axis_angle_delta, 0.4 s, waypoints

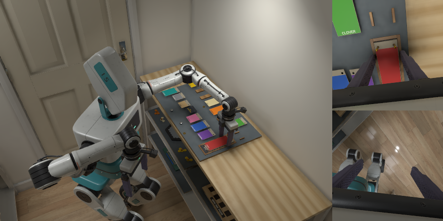R 297 -224 249, 0 0 -100, 0 -100 0, 128. L 539 322 32, 0 0 -100, 73 -68 0, 67. Base. Camera 726 -838 1308, -31 67 -68, 92 39 -3

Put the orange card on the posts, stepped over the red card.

left position: 0.0 0.0 0.8; gripper: 7.2
base: 0.0 0.0 0.0
